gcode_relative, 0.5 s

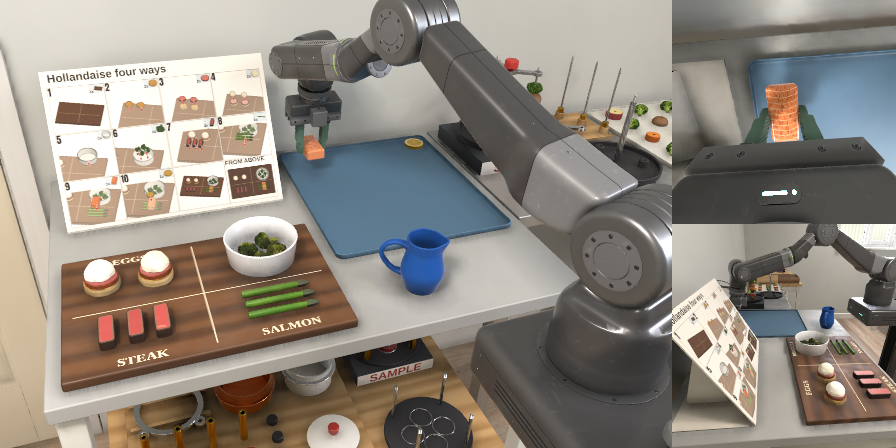R 823 156 63, 15 0 -99, 1 -100 0, 40. Base. Camera -384 551 696, 78 -30 -55, -34 -94 3

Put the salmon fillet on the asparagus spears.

G91 G1 X-98.6 Y0.8 Z31.4 A0.0 B0.0 C0.0 S39.1
